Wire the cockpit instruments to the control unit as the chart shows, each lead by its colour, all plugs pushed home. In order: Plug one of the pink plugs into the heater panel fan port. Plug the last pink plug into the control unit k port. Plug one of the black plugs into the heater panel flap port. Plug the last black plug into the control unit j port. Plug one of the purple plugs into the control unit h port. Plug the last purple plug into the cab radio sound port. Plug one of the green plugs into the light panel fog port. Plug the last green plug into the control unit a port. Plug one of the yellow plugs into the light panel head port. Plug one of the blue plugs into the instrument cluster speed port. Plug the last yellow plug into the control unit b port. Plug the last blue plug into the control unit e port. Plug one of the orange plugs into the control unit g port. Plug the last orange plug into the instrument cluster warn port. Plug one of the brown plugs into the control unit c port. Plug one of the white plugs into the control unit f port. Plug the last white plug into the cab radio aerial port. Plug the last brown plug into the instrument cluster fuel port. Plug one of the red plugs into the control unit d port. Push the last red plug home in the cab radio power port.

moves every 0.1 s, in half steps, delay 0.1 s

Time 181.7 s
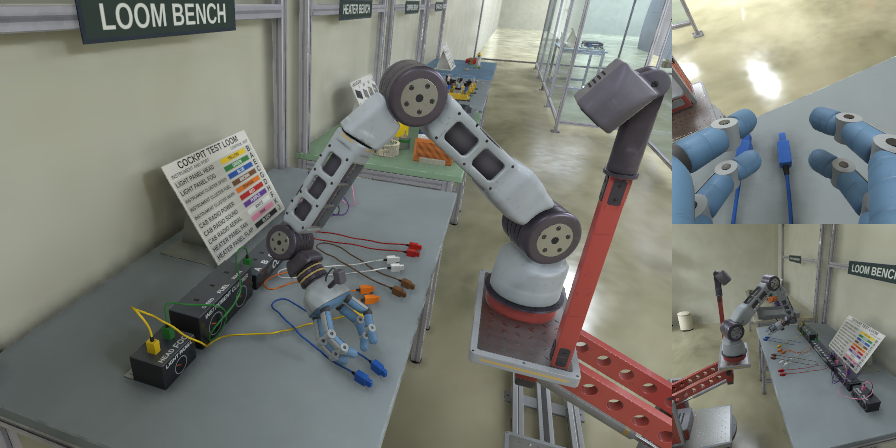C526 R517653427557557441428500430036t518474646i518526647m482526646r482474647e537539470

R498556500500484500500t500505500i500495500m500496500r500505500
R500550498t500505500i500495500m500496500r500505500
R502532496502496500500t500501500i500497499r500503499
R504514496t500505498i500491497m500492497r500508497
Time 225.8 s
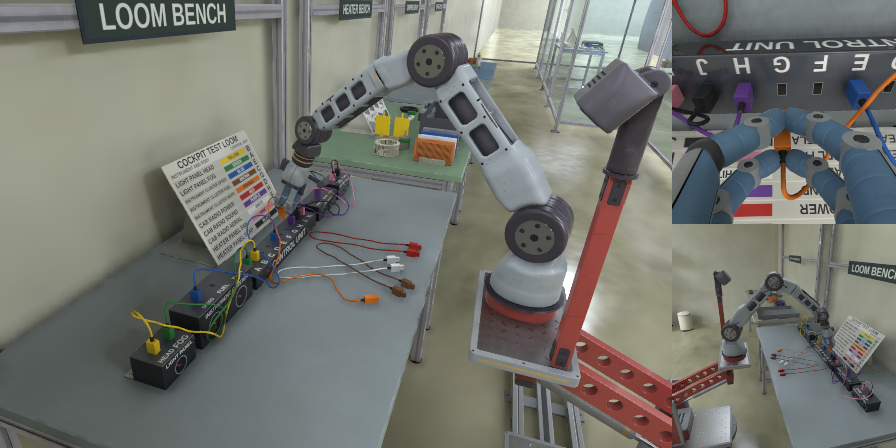C526 R470641564468594511467500405000t518495646i518506646m482507647r482490647e557529516

R510530497
R504520498
R498512500
R494508502
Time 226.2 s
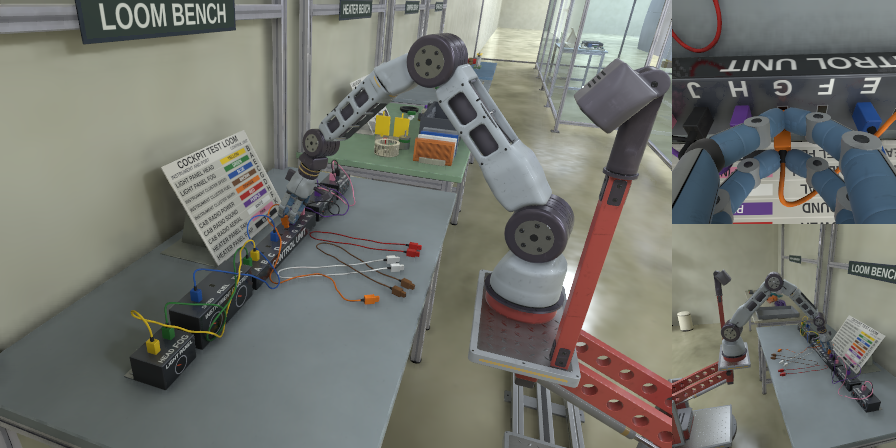C526 R472648564464593512467500405000t518495646i518506646m482507647r482490647e556529517

R490506503
R490506503
R490506503
R494508502
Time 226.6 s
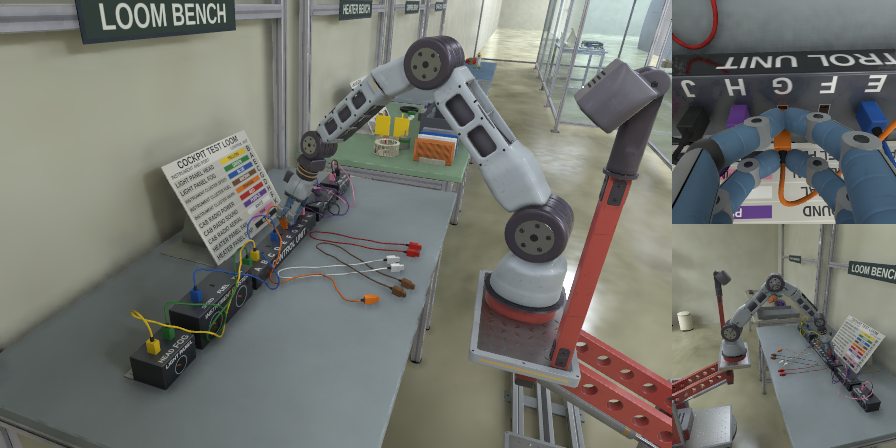C526 R471649564464593512467500405000t518495646i518506646m482507647r482490647e555531518

R500508498
R510504495
R518502493
R522500493
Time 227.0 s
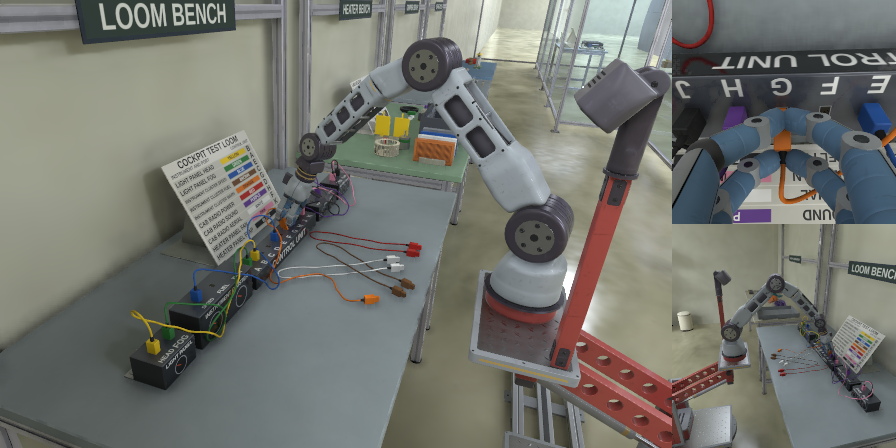C526 R470650564464593512467500405000t518495646i518506646m482507647r482490647e555531518

R520502493
R514504495
hold
hold
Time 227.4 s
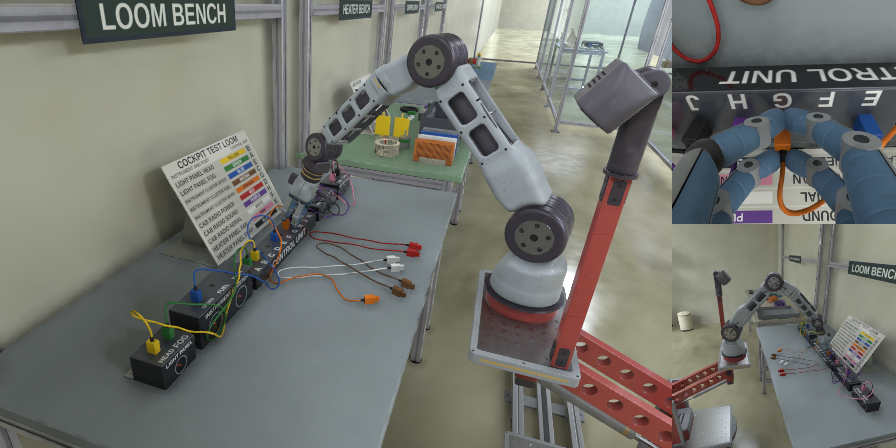C526 R474650563464592512467500405000t518495646i518506646m482507647r482490647e557529517

hold
R500508500
R502514500
R502520498
R502524498
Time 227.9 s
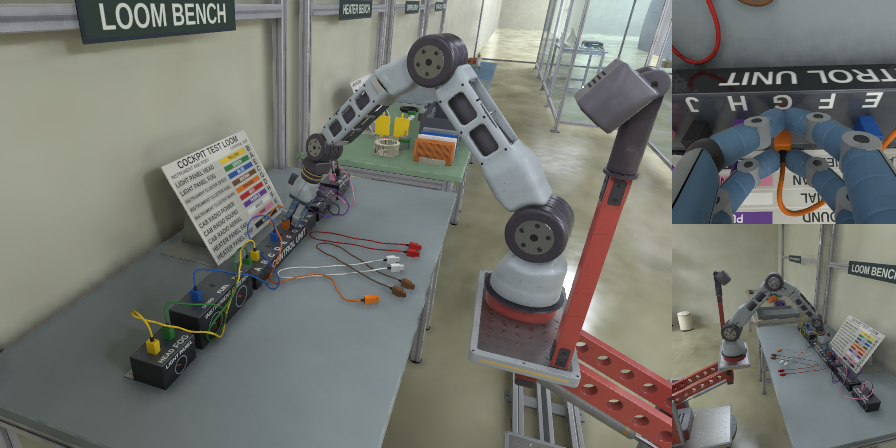C526 R474650563464592513467500405000t518495646i518506646m482507647r482490647e557529517

R502526498
R502522498
R502522498498500498500
hold
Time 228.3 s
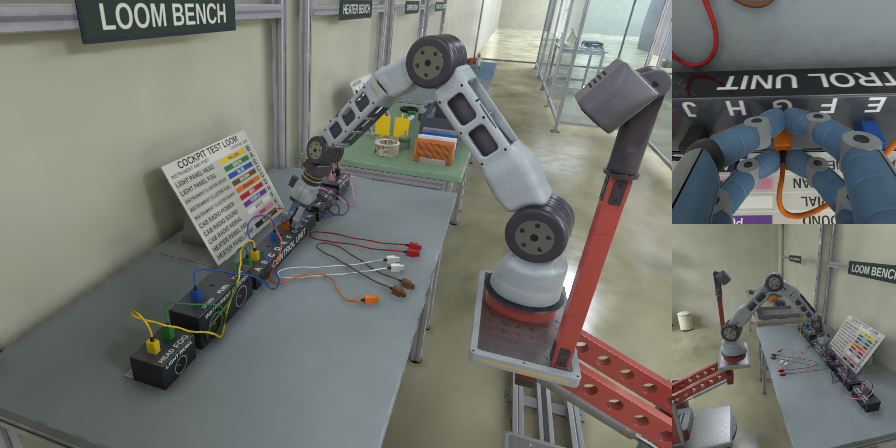C526 R474651563463592513467500405000t518495646i518506646m482507647r482490647e556530518

hold
R502508500
R500496500m500483492
R500492500t500506496i500489494m500488494r500513494
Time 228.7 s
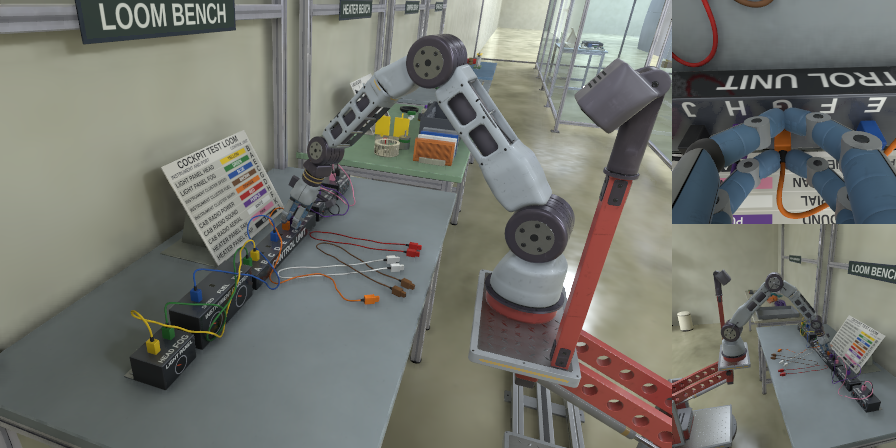C526 R474651563462592513467500405000t518495646i518506646m482507647r482490647e556530517

R500492500t500497499i500500498m500498498r500504498
Rt500492500i500507500m500506499r500497499
Rt500492501i500508501m500507500r500496500
R500496500m500507500r500496500
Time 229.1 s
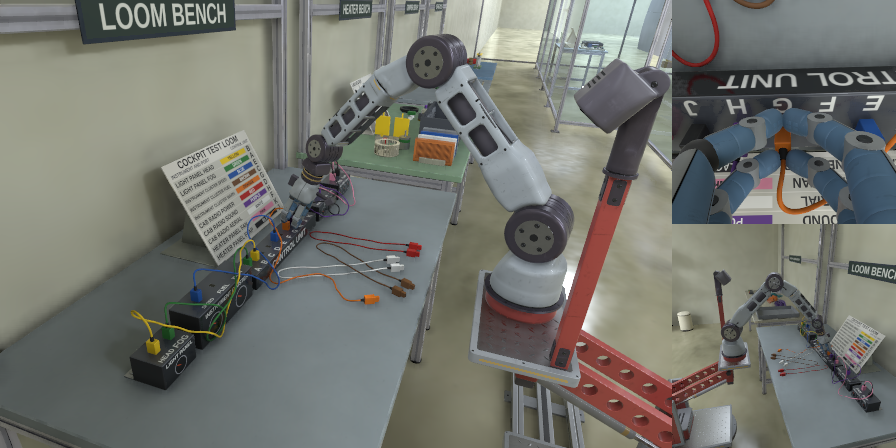C526 R474651563464592512467500405000t518491646i518507645m482509646r482489647e556529517

Rm500503501
Rr500499500
hold
R502498500m500499500
R508488497
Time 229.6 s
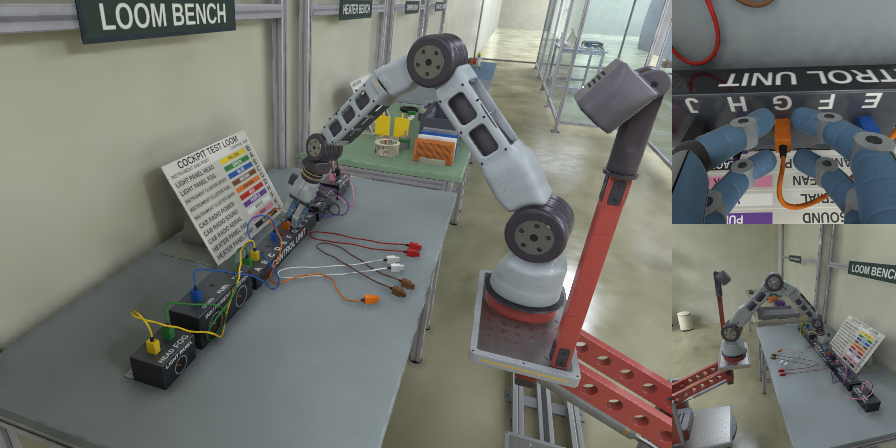C526 R474650563464592512467500405012t518486647i518514647m482515647r482486647e557529517

R519472491500500498500
R533448482499496488500
R548432473500492476500t500499500i500502500m500502500r500499500
R557432462498490468500t500495500i500506500m500505500r500495500
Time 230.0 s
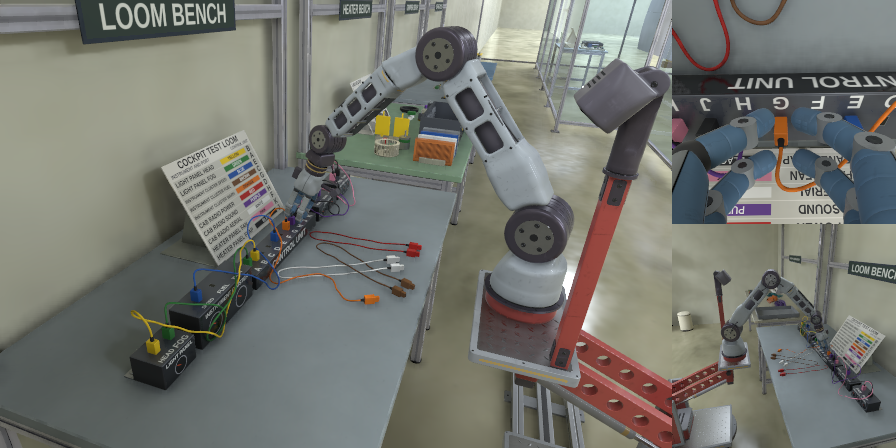C526 R479643560469594511469501405012t518486647i518514647m482514647r482486647e561525515

R557446452498488464500t500492500i500509500m500508500r500492500
R556462446499488462500t500490500i500511500m500510500r500489500
R554474441499488460500t500490500i500511500m500511500r500489500
R550486439499486460500
